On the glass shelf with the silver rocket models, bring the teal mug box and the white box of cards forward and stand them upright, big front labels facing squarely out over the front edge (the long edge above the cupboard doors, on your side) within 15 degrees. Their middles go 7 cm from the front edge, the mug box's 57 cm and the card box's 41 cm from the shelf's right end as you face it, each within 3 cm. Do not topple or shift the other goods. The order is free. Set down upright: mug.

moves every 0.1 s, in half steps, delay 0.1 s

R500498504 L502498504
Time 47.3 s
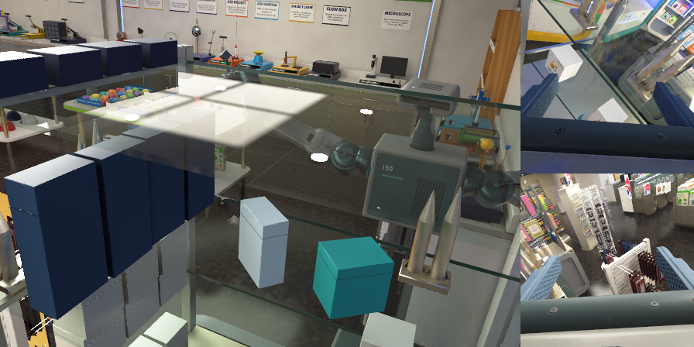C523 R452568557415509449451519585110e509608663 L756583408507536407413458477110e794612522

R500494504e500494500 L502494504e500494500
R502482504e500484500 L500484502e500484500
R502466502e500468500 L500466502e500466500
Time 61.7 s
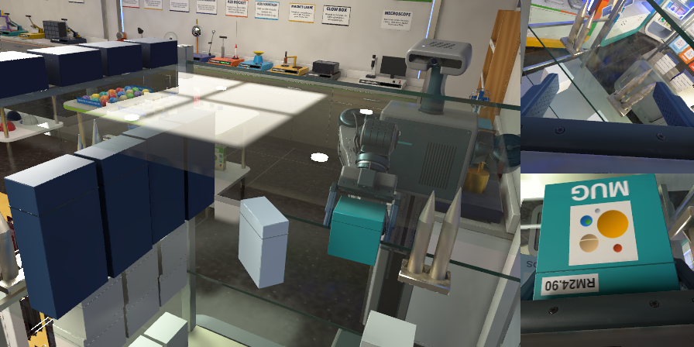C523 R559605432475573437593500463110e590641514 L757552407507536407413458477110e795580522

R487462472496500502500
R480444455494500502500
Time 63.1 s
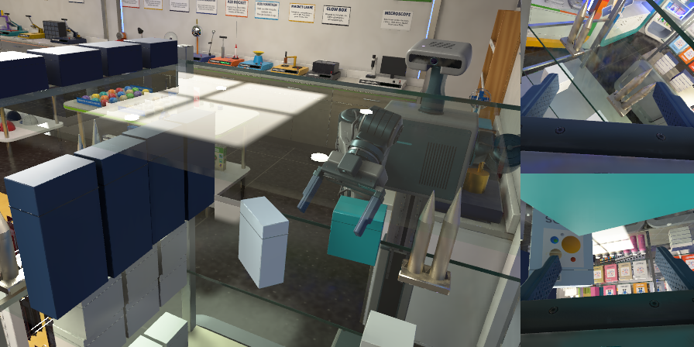C523 R539592420449567446572500430110e580622509 L756552407507536407413458477110e795580522

R455504524502544500500
R457504522502542498500
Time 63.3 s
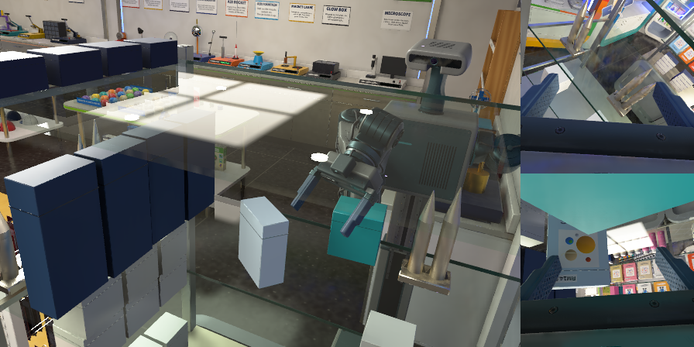C523 R535593421442567454562500421110e579620509 L757552407507536407413458477110e795580522

R463502521500536498500
R471500517500530498500
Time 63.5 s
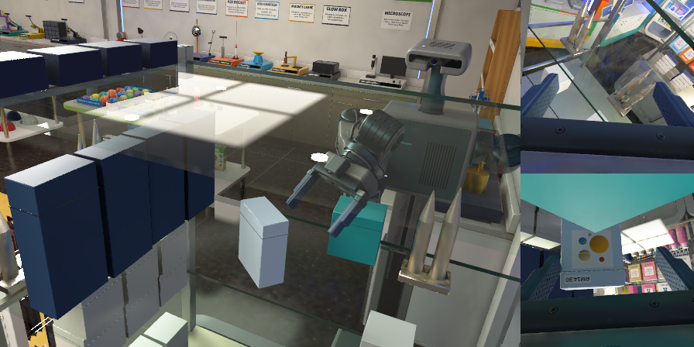C523 R531593423437568462552500414110e578618508 L757552407507536407413458477110e795580522

R480500513500520500500
R488498508
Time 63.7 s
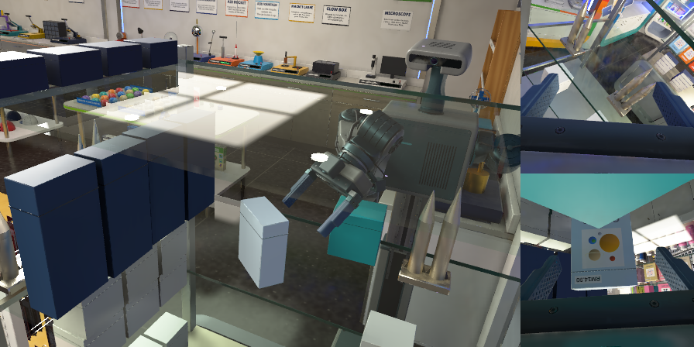C523 R529594424434568468544500410110e578616508 L756552407507536407413458477110e795580522

hold
hold
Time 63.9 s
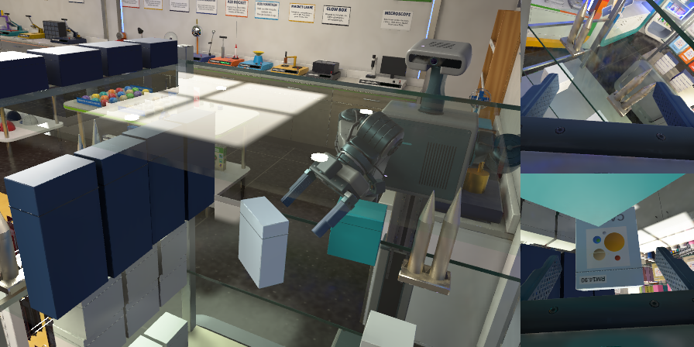C523 R528594424433568470542500409110e578616508 L756552407507536407413458477110e795580522

hold
R486498499
R472500491
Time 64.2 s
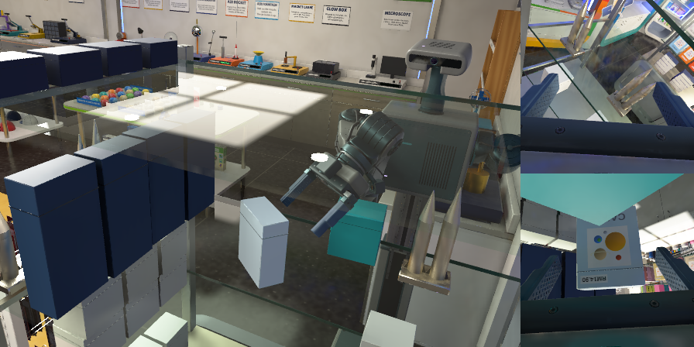C523 R528593424433568470541500409110e577616508 L757552407507536407413457477110e795580522

R453502484
R441504478
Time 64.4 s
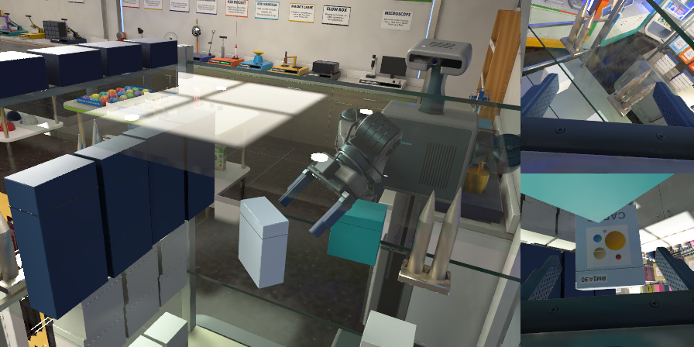C523 R525594423433568470541500409110e575614508 L757552407507536407413457477110e795580522

R435502476498500500500
R435502476
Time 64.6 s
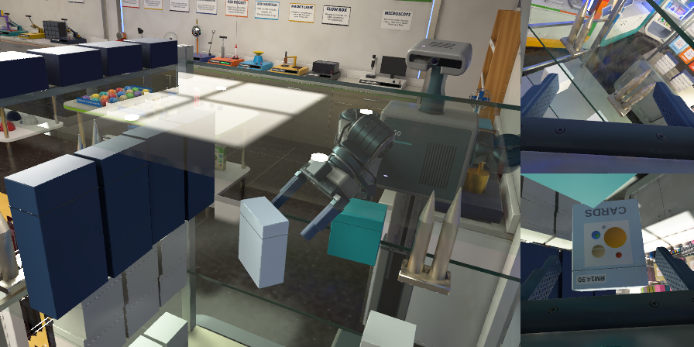C523 R520594421433568470541500409110e572610509 L757552407507536407413457477110e795580522

R443502478498500502500
R453502482
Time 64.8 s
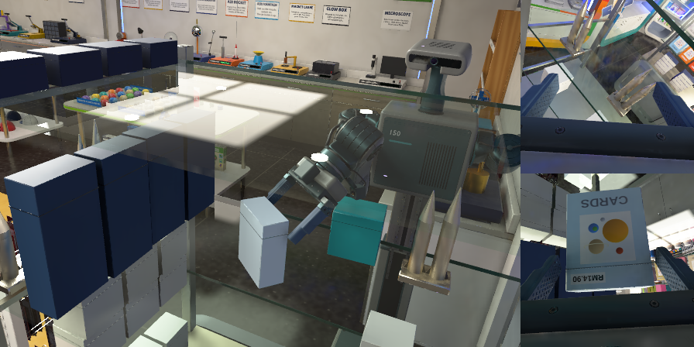C523 R513595418433568470541500409110e569606509 L756552407507536407413458477110e795581522

R461500485
R468498489
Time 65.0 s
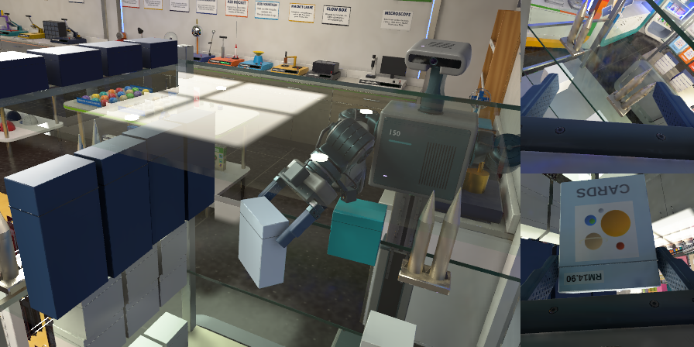C523 R511595416433567470541500409110e567603509 L756552407507536407413458477110e795581522

R476498495
R488498500
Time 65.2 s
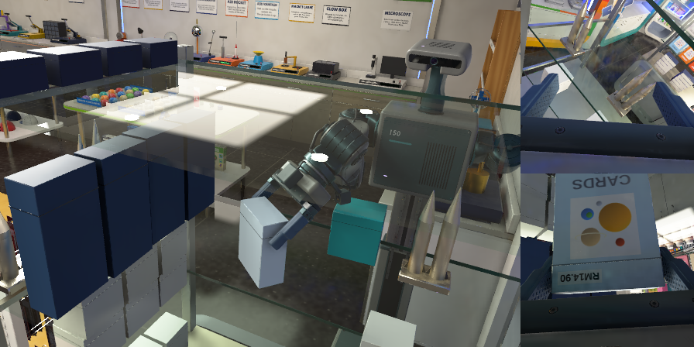C523 R508595415433567470541500409110e565600510 L757552407507536407413457477110e795581522

hold
hold
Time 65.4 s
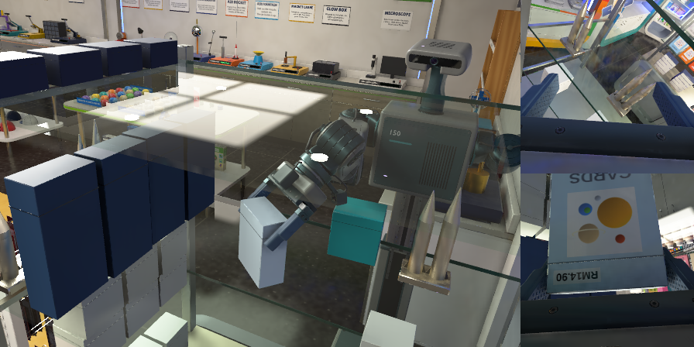C523 R507595415433567470541500409110e565600510 L756552407507536407413457477110e795581522

hold
hold
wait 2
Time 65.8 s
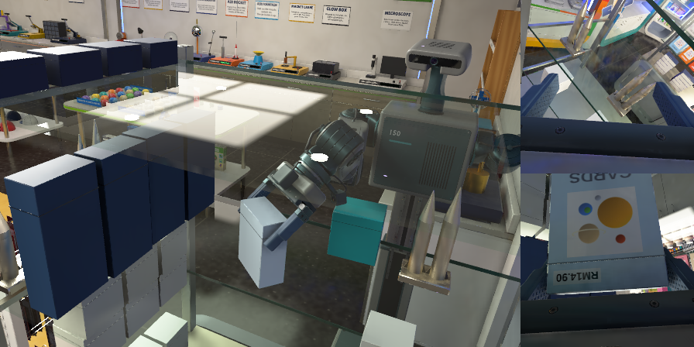C523 R507595415433567470541500409110e565600510 L756552407507536407413458477110e795581522

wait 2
R500498508500500500474
hold
R500498506
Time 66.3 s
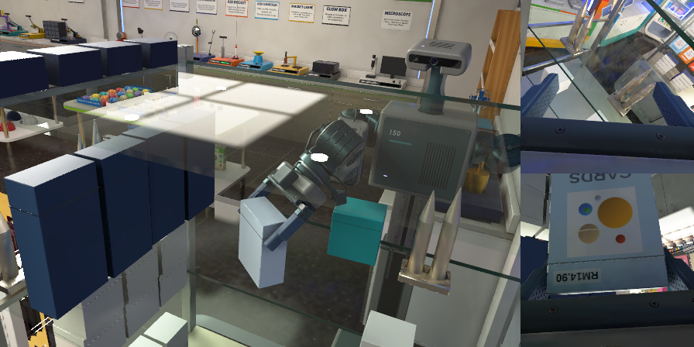C523 R507595415433567470541500409110e565600510 L756552407507536407413458477110e795581522

hold
hold
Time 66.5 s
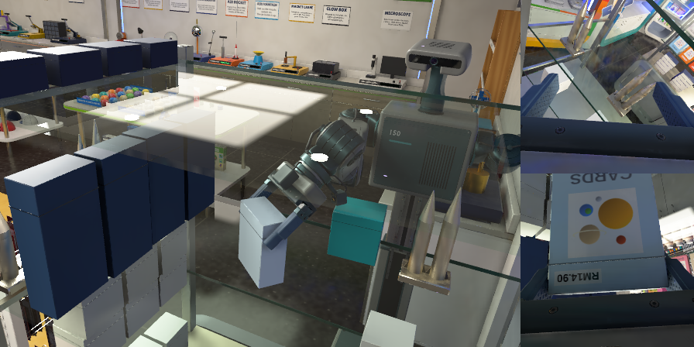C523 R507595415432567470541500409097e565600510 L757552407507536407413458477110e795581522

hold
R498490504
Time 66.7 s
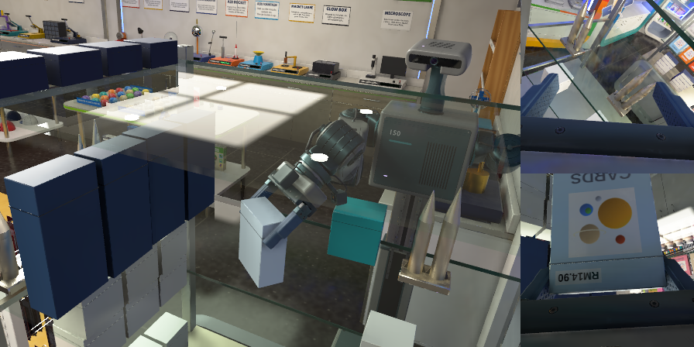C523 R507595415433567470541500409097e565600510 L757552407507536407413457477110e795581522

R498478504
R498472506
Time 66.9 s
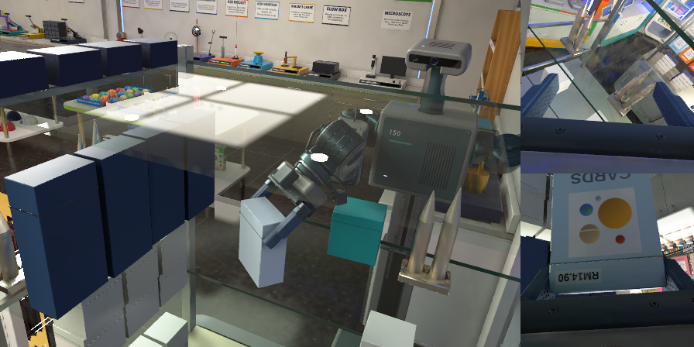C523 R507595415433567470541500409097e565599510 L756552407507536407413458477110e795581522

hold
R500486508
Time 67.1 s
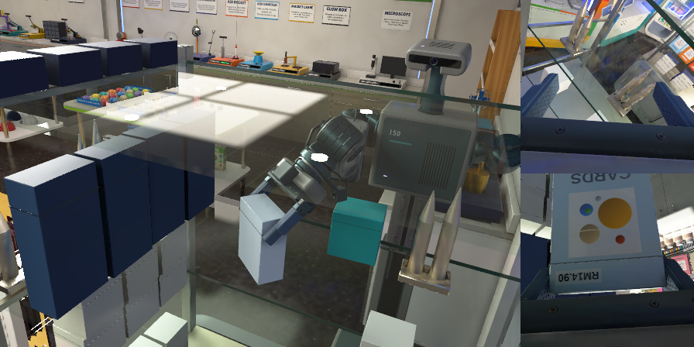C523 R507592415433567470541500409097e565597510 L756552407507536407413458477110e795581522

hold
hold
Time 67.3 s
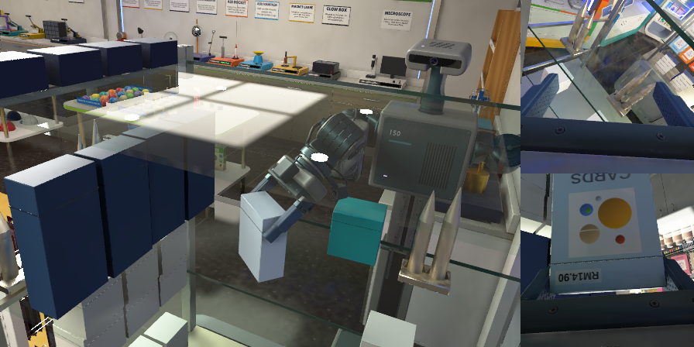C523 R507592415433567470541500409097e565596510 L757552407507536407413458477110e795581522

hold
R503496514498494500500
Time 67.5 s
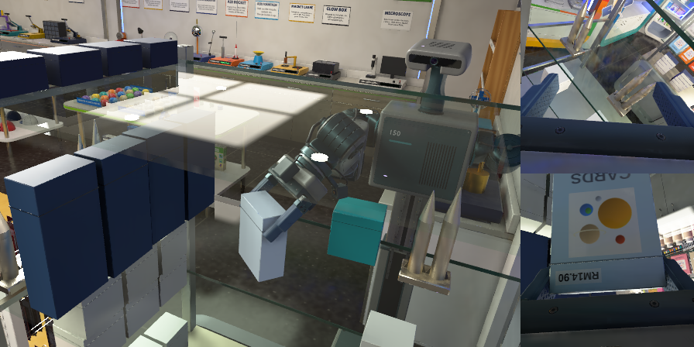C523 R507592415433567470541500409096e565596510 L756552407507536407413458477110e795581522

R509496524498488500500
R515496539500478500500
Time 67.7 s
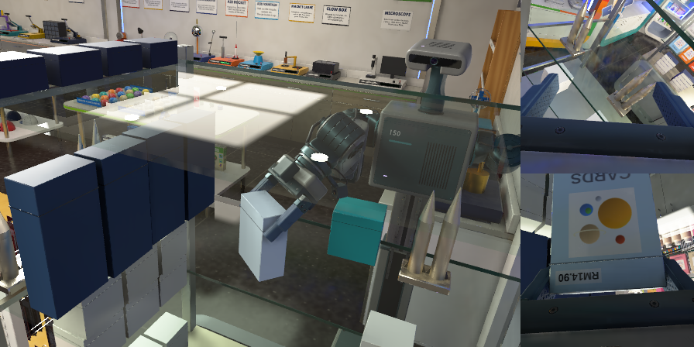C523 R508592416434567466545500411096e565601510 L756552407507536407413458477110e795581522

R520496551500470500500
R524496563500464500500
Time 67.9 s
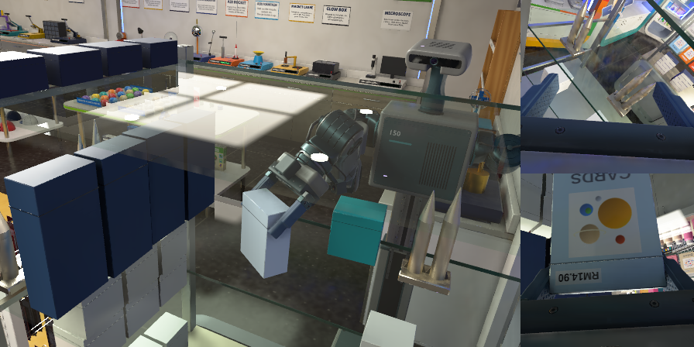C523 R510592419436567462551500414096e565609510 L756552407507536407413458477110e795581522

R529496573500458500500
R533496581500456500500
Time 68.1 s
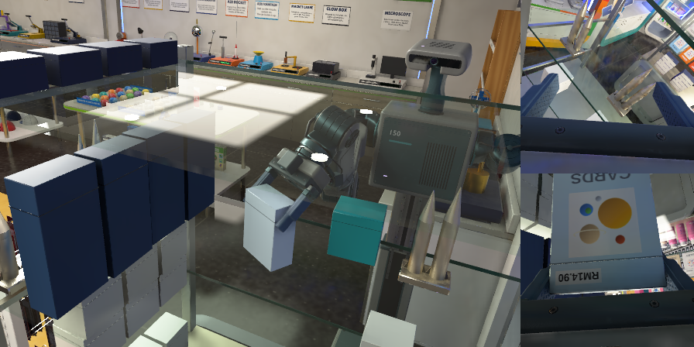C523 R512592425441567454561500421096e564619511 L756552407507536407413458477110e795581522

R537496585500456500500
R539498587500456500500
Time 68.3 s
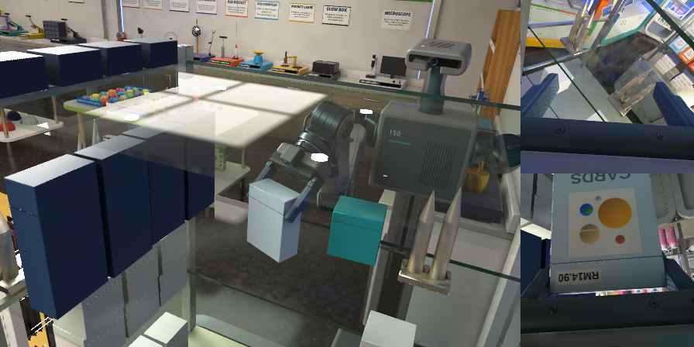C523 R515592431448567447571499430096e563626513 L756552407507536407413458477110e795581522

R539498589500456500500
R537500583500460500500
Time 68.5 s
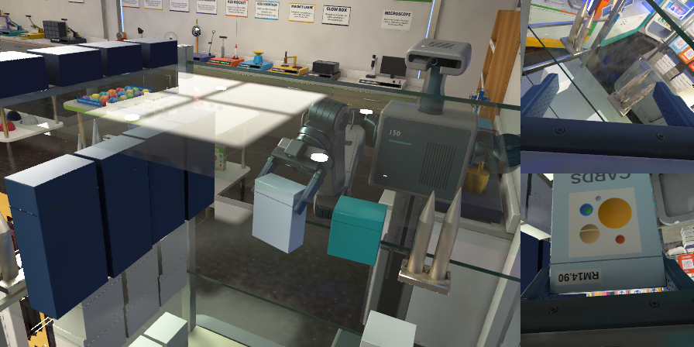C523 R520592440457567439581500442096e562632516 L756552407507536407413458477110e795581522

R533504573500464500500
R524508557502474500500
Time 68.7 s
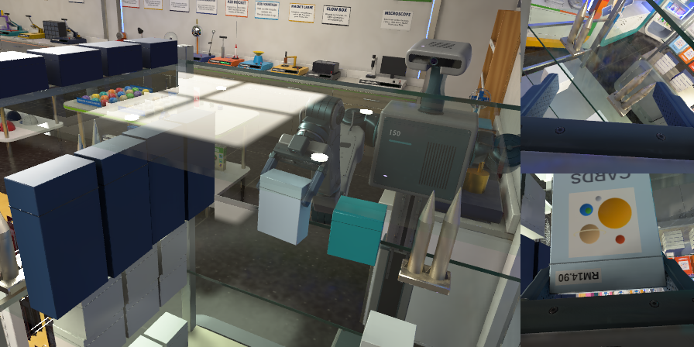C523 R522592445462566436586500448096e560636518 L756552407507536407413458477110e795581522

R518510541502482500500
R511512526502488500500
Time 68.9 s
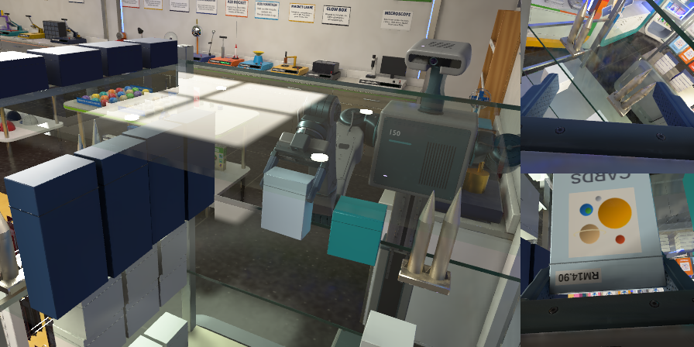C523 R524594449466567434589500455096e558639519 L756552407507536407413458477110e795581522

R507514516
hold
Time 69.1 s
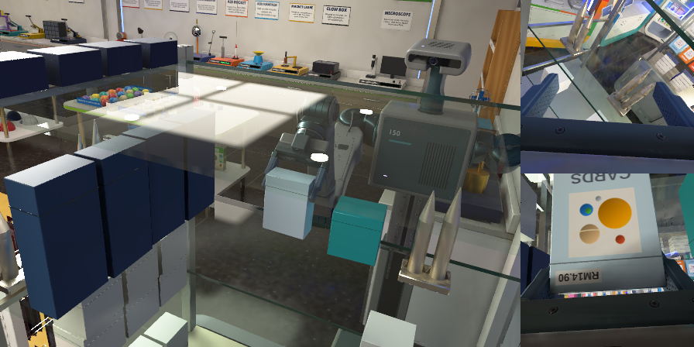C523 R525595450468567433590500457096e558640520 L756552407507536407413458477110e795581522

hold
R498498506
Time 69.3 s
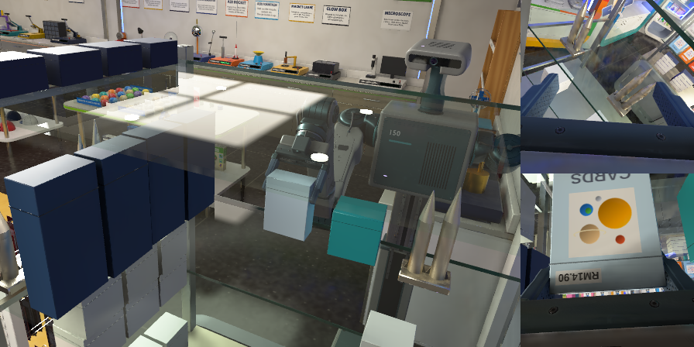C523 R525595450468567433590500457096e558641520 L756552407507536407413458477110e795581522

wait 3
R498498504498500500513
hold
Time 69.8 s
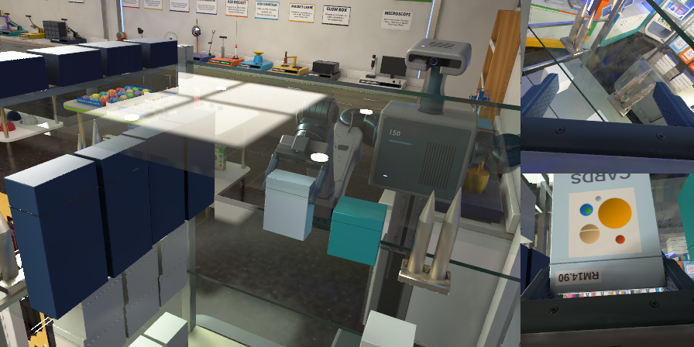C523 R525595450468567433590500457096e558641520 L756552407507536407413458477110e795581522

hold
hold
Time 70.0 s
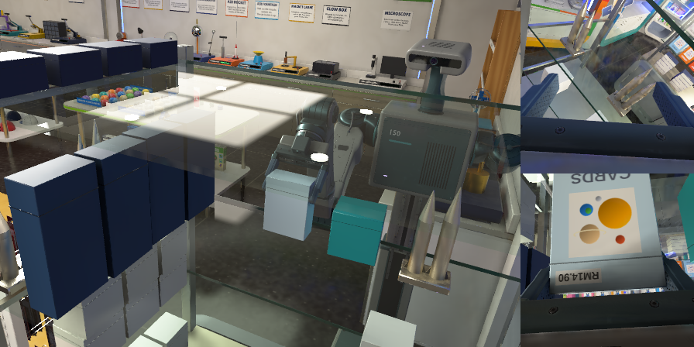C523 R525595450468567433590500457109e558641520 L757552407507536407413457477110e795581522

hold
hold
R500498506
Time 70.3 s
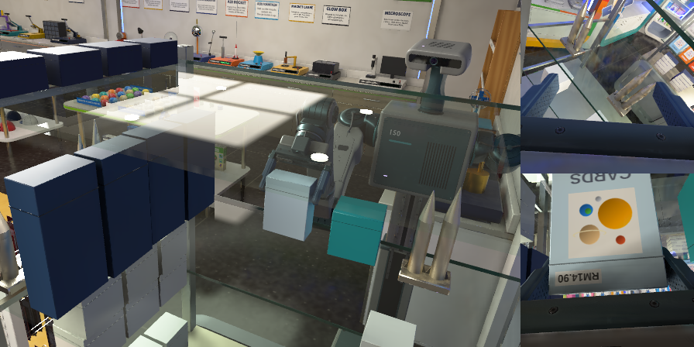C523 R525596450468567433590500457109e558641520 L756552407507536407413458477110e795581522

R507494518496500502500
R513488534488500504500
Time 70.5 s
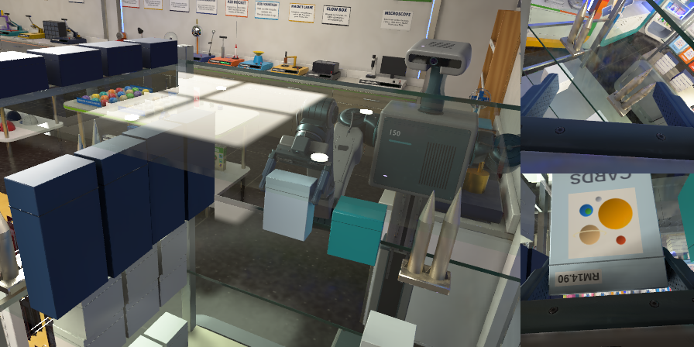C523 R525595451467566433590500457109e558642521 L756552407507536407413458477110e795581522

R524478555480500509500
R531470573474500511500
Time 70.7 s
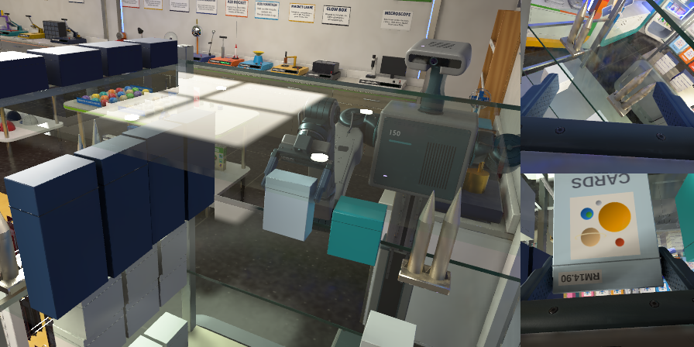C523 R527594454466562429590500457109e559645521 L756552407507536407413458477110e795581522

R537466585470500513500
R539462591469500515500
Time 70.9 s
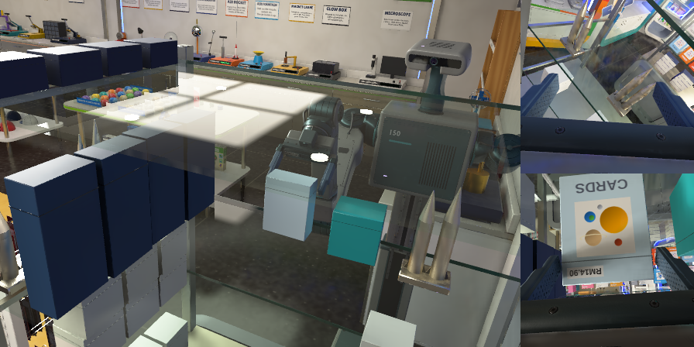C523 R530591461464555424590500457109e561649523 L757552407507536407413458477110e795581522

R539460591471502515500
R539458585475504515500
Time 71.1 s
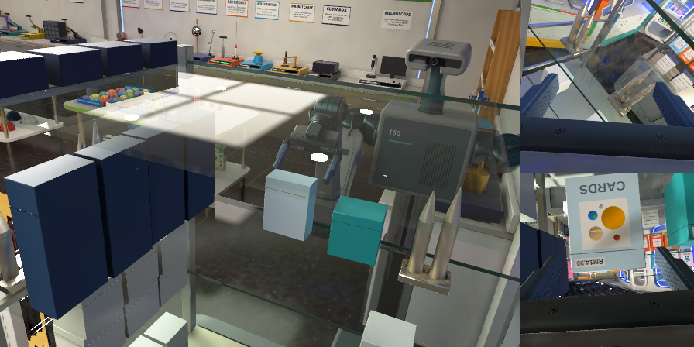C523 R534588469461545420590500456109e564652524 L757552407507536407413458477110e795580522

R535464571480506513500
R528470553484506511500
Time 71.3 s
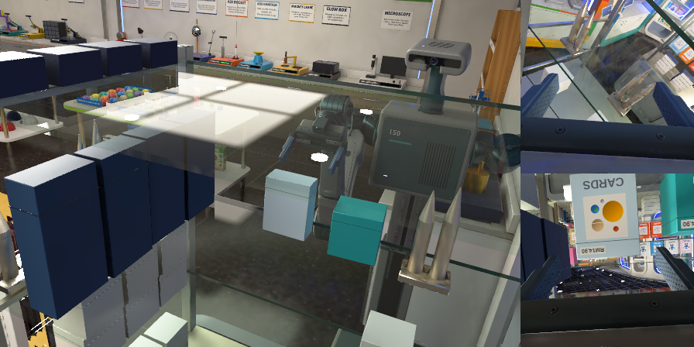C523 R538585476457537417589501455109e568654523 L757552407507536407413458477110e795580522

R515480533
hold
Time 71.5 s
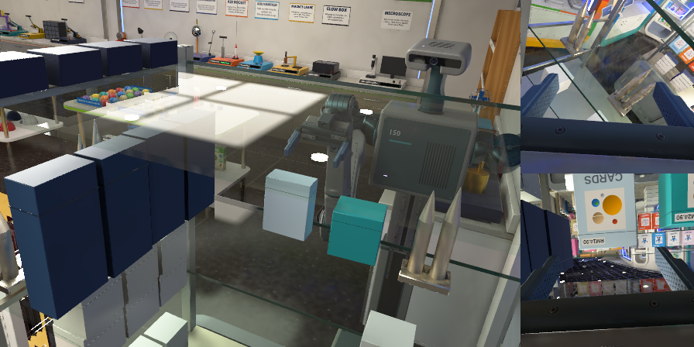C523 R539583478456534417589502454109e572654523 L757552407507536407413457477110e795580522

R498496508
hold
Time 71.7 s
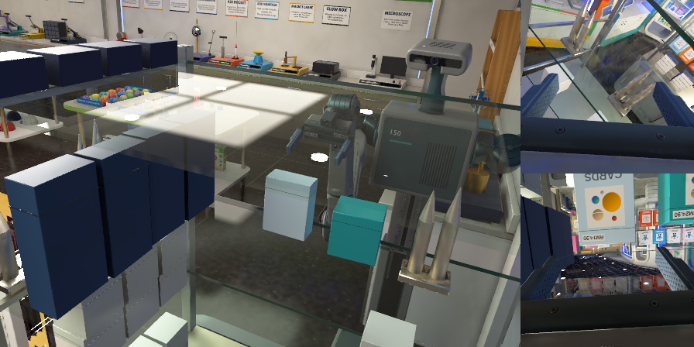C523 R539583479456534417589502454109e572654522 L757552407507536407413457477110e795580522

hold
hold
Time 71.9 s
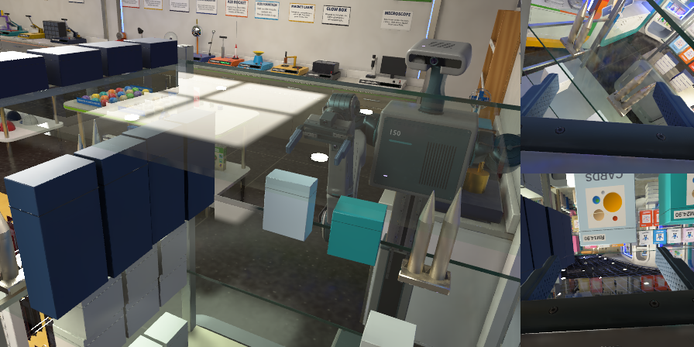C523 R539583479456534417588502453109e572654522 L756552407507536407413458477110e795580522

hold
hold
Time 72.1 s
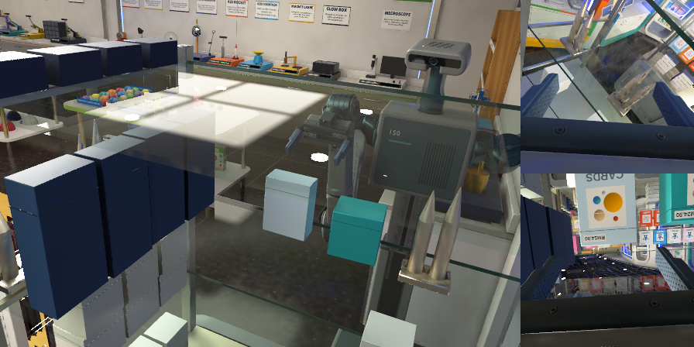C523 R539583479456534417588502453109e572654522 L756552407507536407413458477110e795580522

hold
hold
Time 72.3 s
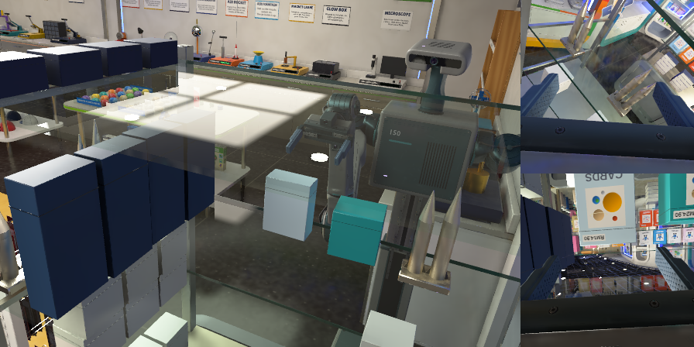C523 R539583479456534417589502453109e572654522 L757552407507536407413457477110e795580522

hold
hold
hold
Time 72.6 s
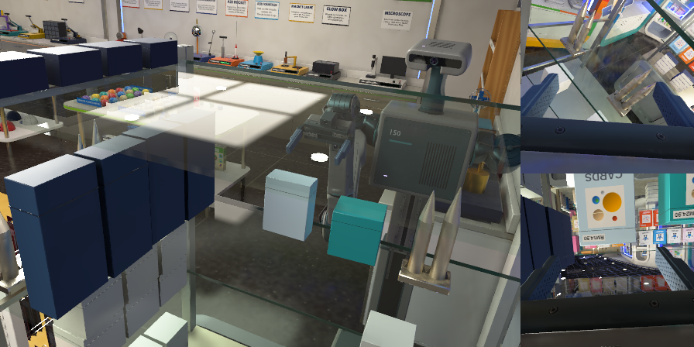C523 R539583479456534417589502453109e572654522 L756552407507536407413458477110e795580522

hold
hold
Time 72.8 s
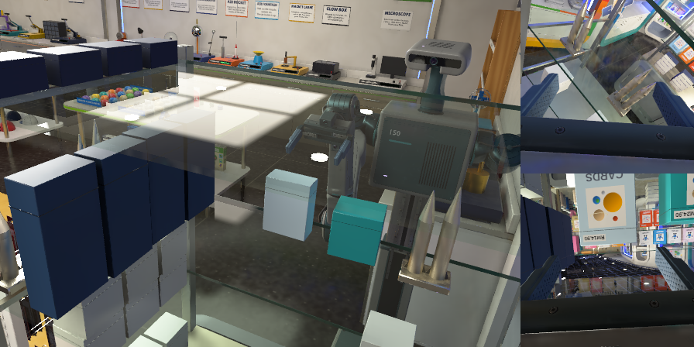C523 R539583479456534417588502453109e572654522 L756552407507536407413458477110e795580522

hold
hold
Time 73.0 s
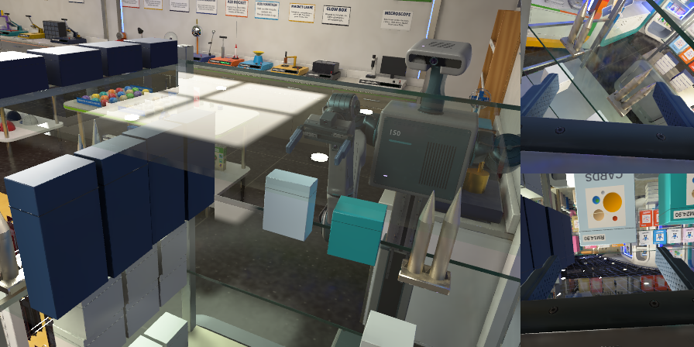C523 R539583479456534417588502453109e572654522 L757552407507536407413458477110e795580522

hold
hold
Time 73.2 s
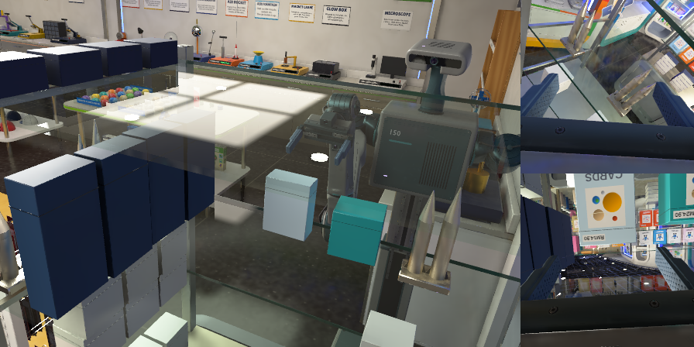C523 R539583479456534417589502453109e572654522 L757552407507536407413457477110e795580522

done
